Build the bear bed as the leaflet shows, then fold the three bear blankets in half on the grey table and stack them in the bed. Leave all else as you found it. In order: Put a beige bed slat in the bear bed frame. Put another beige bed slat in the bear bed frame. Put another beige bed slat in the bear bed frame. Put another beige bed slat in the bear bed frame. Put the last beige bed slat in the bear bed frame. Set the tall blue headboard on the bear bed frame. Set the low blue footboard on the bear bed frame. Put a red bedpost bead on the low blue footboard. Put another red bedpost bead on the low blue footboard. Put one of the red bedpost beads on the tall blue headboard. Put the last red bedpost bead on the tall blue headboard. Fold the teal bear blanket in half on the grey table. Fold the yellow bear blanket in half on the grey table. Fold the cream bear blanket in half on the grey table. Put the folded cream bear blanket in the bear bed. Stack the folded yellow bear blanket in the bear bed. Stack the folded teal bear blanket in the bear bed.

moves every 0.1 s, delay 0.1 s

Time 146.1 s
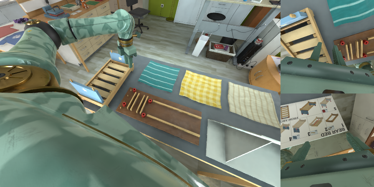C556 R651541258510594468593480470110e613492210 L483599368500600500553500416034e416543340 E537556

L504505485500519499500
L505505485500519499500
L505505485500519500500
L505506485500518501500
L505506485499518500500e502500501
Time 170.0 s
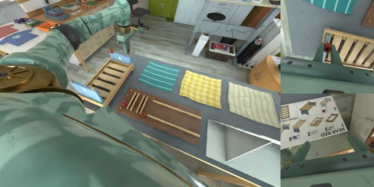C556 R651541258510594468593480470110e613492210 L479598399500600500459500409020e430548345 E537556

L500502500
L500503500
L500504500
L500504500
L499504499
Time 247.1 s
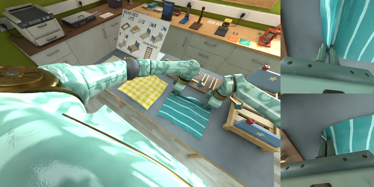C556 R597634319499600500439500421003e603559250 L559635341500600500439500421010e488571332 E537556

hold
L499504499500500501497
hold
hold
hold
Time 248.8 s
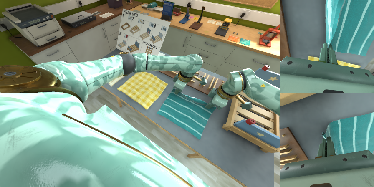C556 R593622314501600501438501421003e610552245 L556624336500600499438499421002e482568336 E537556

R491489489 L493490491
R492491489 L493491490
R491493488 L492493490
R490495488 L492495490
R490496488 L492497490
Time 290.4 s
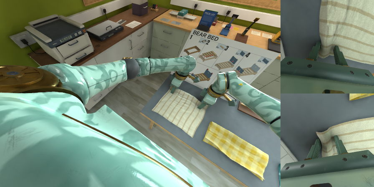C556 R592635323500600500439499421041e599560255 L557635349500600499439500421041e487571332 E537556

R503503502500500500497 L501503502500500499497
hold
R503504502501500499497 L501503502501500500497
hold
R502503501501500499497 L501503502501500499497
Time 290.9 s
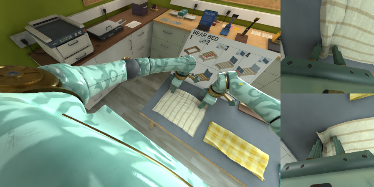C556 R592635323499600499439499421035e599560255 L557635349500600499438499421034e488571332 E537556

hold
R503503502500500499497 L501503502501499500497
hold
R502503501501500499497 L501503502500500499497
R502503501
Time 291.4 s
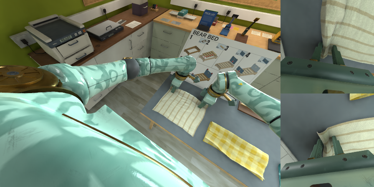C556 R592635324499600499439499421030e599560255 L557635349499600500439499421029e488571332 E537556

R502504501501500500497 L501503502501500500497
hold
R503503502500500499497 L501503502501500500497
hold
R502504502500500499497 L501503502500500499497
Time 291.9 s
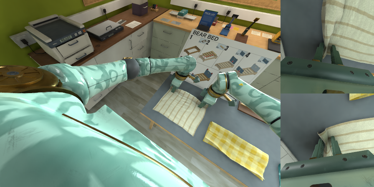C556 R592635324499600500439499421022e599560255 L557635349499600500438499421022e488571332 E537556

R502504501
R502503501501500500497 L501503502500499500497
hold
R503504501501500499497 L501503502501500500497
hold
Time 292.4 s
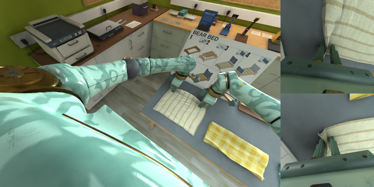C556 R592635323499600500439499421018e599560255 L557635349499600499439499421018e488571332 E537556

R502504502500500499497 L500504502501500499497
hold
R503503502500500500497 L501503502500500500497
hold
R503503501501500499497 L501503502500500500497
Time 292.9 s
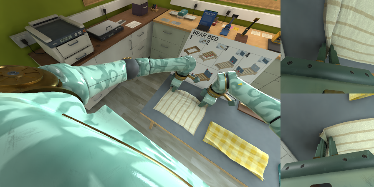C556 R592635324499600499439499421011e599560255 L557635349500600500438500421010e487571332 E537556

R502503501
R502504501500500499497
L500503501501500500497
R501503500
L500504501
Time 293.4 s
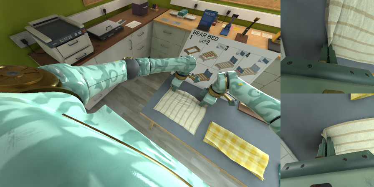C556 R592635324500600500439500421003e599560255 L557635349500600500438500421003e487571332 E537556

hold
R501503500500500500508
L500504501500499500508
hold
hold
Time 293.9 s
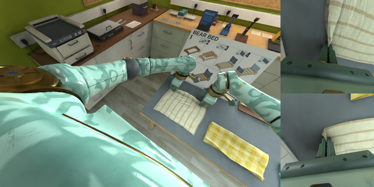C556 R592635324500600500439500421003e599560255 L557635349500600500439500421003e488571332 E537556

hold
hold
R501501499500500500507 L499501500500500499507
R500498499 L499498500
R498492497500501500500 L497492498
R496486494 L496485495
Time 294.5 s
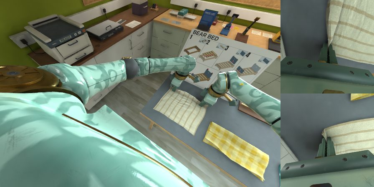C556 R592634323500600500439500421003e599560253 L557634349501600500439500421003e486571332 E537556

R494482492 L494481492
R493480491 L493481491
R492481490 L492482491
R492482490 L491482490
R491484489 L491484488
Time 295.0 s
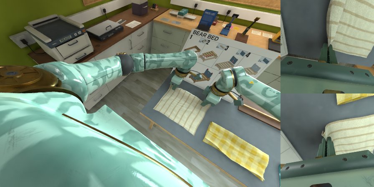C556 R589624319500600500438500421003e605555250 L553625345501600500439501421003e481569336 E537556

R490486488 L490486488
R489488487 L490488488
R489490486 L489490487
R488493486 L489493486
R488496486 L489496486
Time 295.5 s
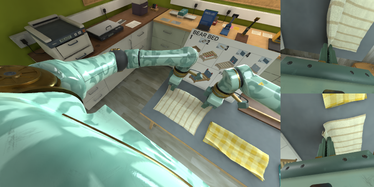C556 R583618312500600500438500421003e609551246 L548618338501600500439501421003e475567339 E537556

R488498486 L488499486
R489500486 L488501486
R489503486 L489503487
R488506486 L490505487
R489508487 L490508487
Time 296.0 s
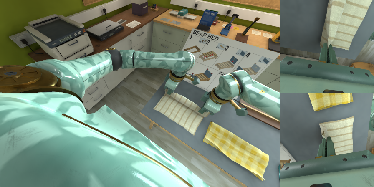C556 R577618305500600500438500421003e612552242 L542618331501600500439500421003e469567341 E537556

R490510488 L490510488
R490512488 L490512488
R491513489 L491513489
R492514490 L492514491
R492515491 L492515491
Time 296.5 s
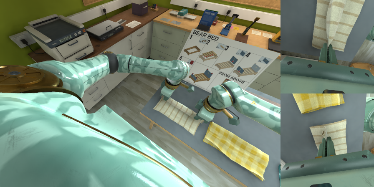C556 R572624299500600500438500421003e612556240 L537625325501600500439500421003e465571340 E537556

R493514492 L493514493
R495512494 L495513494
R497509496 L497509496
R499505498 L499505498
hold
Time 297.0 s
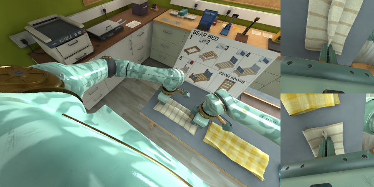C556 R569631295500600500438500421003e612560238 L534631322501600499439500421003e462575338 E537556

L500500499
R499500500 L500500499501500500500
hold
hold
R499498499500500500540 L499498499500500500540
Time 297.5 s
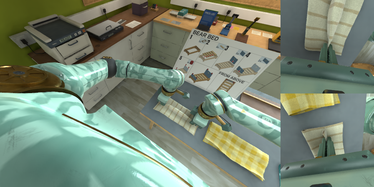C556 R569631295500600500438500421003e611561238 L534632322501600500439501421003e463575338 E537556

R499497498500500500540 L498497498500500500540
R499498497500500500540 L498498498500500501540
R499500497500500500536 L497500498500500501539
R498501495 L496501497
R497502494500499500500 L494502496
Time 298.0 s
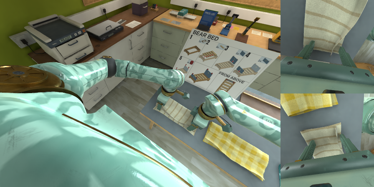C556 R569631294500600500438500421075e612561238 L533631321500600500439500421075e462575338 E537556

R497505493 L494504496
R498506494 L495506496
R497505494 L495505495
R496503493 L495503494
R495501492 L494501493
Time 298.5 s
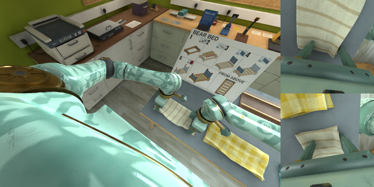C556 R567633291500600500439500421075e612562236 L530633318500600500439500421075e460576338 E537556

R495500492 L494500493e496504498
R495499493 L495499493
R495499493 L495499493
R495500492 L494500493
R494500492 L494500492
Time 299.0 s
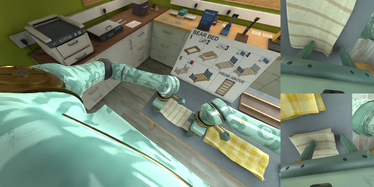C556 R565633287500600500439500421075e613563235 L528633315500600500439500421075e458577337 E537556

R494499493 L494500492
R495499493 L495500493500501501500
R495500493 L495499493
R495500492 L495499493
R495499492 L494499493
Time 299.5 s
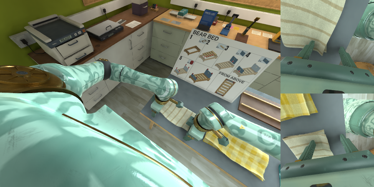C556 R562633283500600500439500421075e613564234 L525633311499600500438500421075e457578337 E537556

R495499493 L494500493
R494500493 L495500493
R494500493 L495500492
R494499492 L494500492
R495499492 L494499493
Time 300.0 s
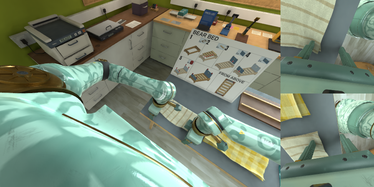C556 R559633279500600500439500421075e613565233 L521633307500600500438500421075e455578337 E537556

R495500493 L495499493
R495500493 L495499493
R494499493 L495499493
R494498493 L495498493
R495496494 L495496493
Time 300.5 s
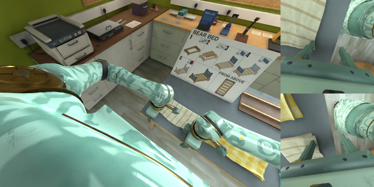C556 R556633275500600500439500421075e613565232 L519633303500600500438500421075e455578337 E537556

R497494495 L496494495
R497492496 L497493496
R498492496 L498492497
R498494497 L499494498
R499496499 L499496498
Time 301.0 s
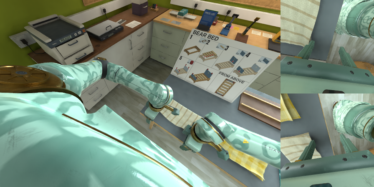C556 R555629273500600500439500421075e614564232 L517630301500600500438500421075e455576338 E537556

R500494501 L501494499
R501490504 L503490502
R504484509 L508483506
R507479514 L512479510e509489505
R511483519 L517483515
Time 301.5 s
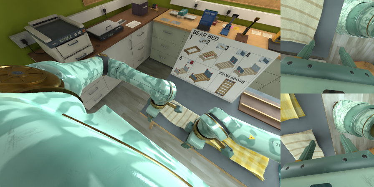C556 R556623277500600500439500421075e614560234 L520623303499600500438500421075e458572340 E537556

R515491522 L519490519
R518497524 L521497522
R519500525e500493505 L521501522
R519502525e499494506 L521502522500500499500
R518502525 L521502522
